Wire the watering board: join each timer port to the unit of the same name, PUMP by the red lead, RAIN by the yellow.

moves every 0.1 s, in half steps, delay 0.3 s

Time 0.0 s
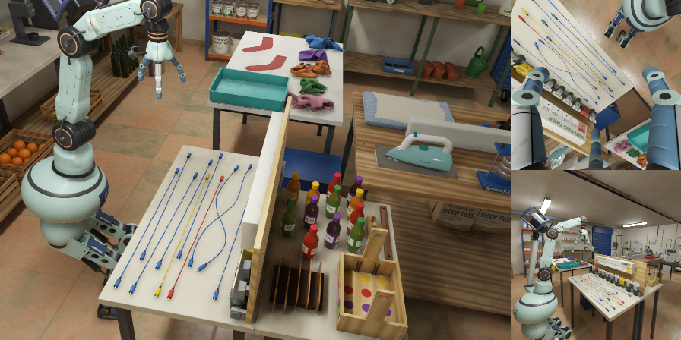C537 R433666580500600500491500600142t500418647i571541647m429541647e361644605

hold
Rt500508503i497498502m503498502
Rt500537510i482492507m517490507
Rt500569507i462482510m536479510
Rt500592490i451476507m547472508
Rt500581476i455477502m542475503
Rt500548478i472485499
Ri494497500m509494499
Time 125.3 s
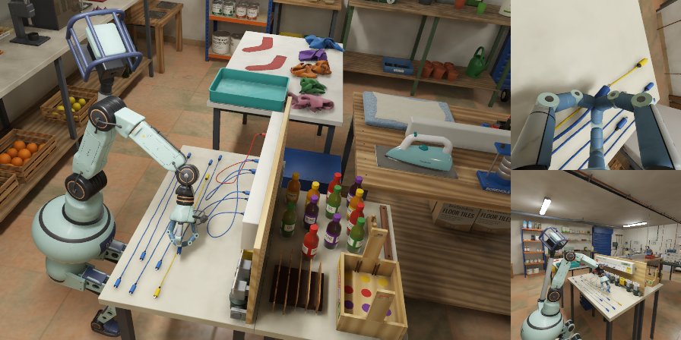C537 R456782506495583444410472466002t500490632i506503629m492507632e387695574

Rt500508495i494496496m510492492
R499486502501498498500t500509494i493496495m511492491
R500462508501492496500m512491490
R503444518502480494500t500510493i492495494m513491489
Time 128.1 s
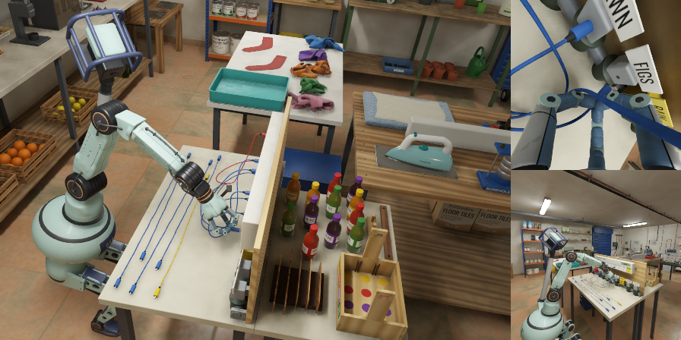C537 R499774523559580486520469407000t500492633i505504630m492507634e390696571

R515500498
R516500496
R518500495t500515489i487492489m518487483
R522500496t500516487i485491487m520486480
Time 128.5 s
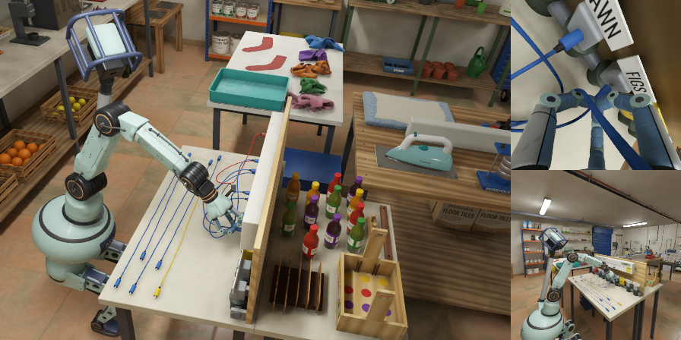C537 R503773523560579485518469407000t500492633i505503630m492507634e392698570

R525500495t500518486i484490485m522486478
R525502495
hold
hold
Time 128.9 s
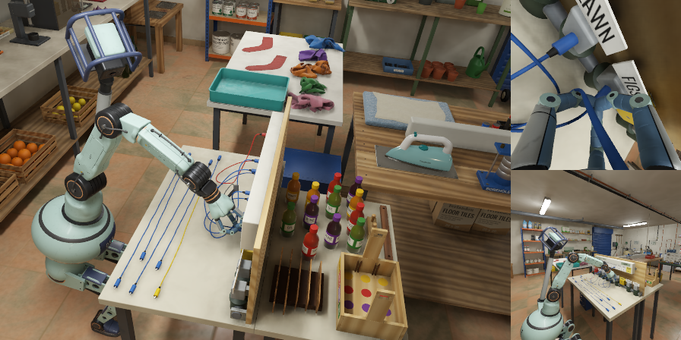C537 R505773522559579485518469407000t500491633i504503629m492506634e394699569

R511502497
R502502499
R500502500
hold
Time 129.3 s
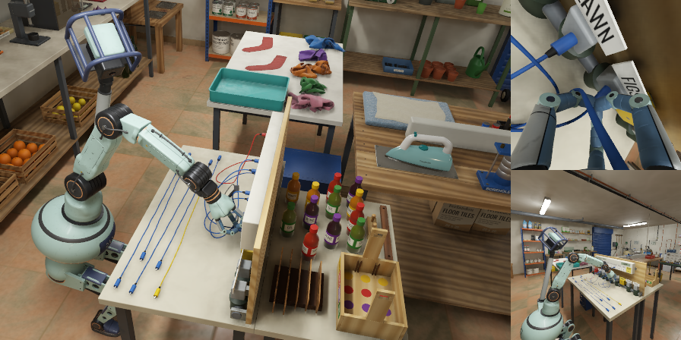C537 R505773522560579485519469407000t500491633i504503629m492506634e395699569

Rm522485477
Ri484490484
hold
Rt500512490i490493490m516489484
Rt500500496i502500498m503496493
Rt500491499i510505502m494502498
Rt500490500i511506503m492503499
Rt500490501i511506505m492503501
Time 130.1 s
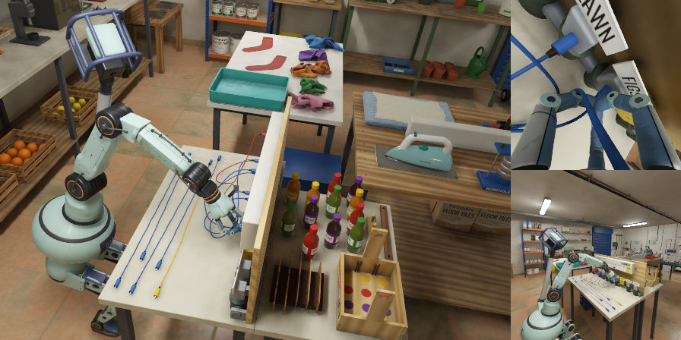C537 R505773522560579485518469407000t500491633i504503630m492507634e394699569

Rt500496500i507504503m495502501
Ri502501501m498500500
R500498500t500501500
R498492499
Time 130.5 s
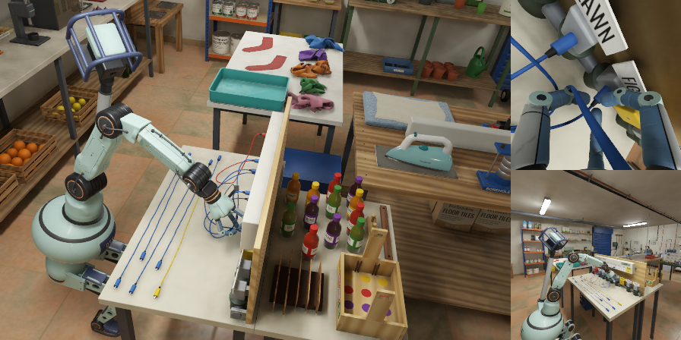C537 R505773522560579485518469407018t500482633i514508632m486509632e394699569

R496486501m501500500
R494476500
R489468501
R477458506
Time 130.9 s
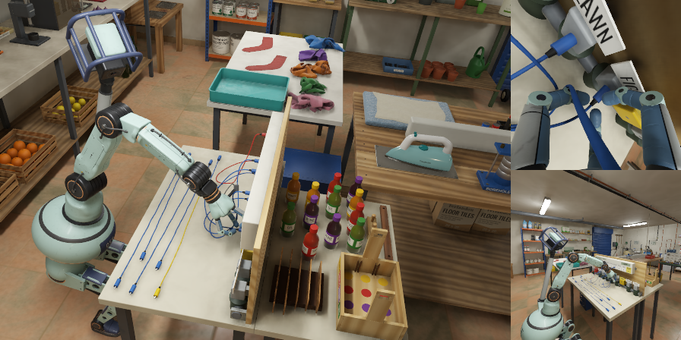C537 R505773522560579485518469407021t500481632i516509633m484509632e394699569

R462444510
R444426515
R432412519
R427412528
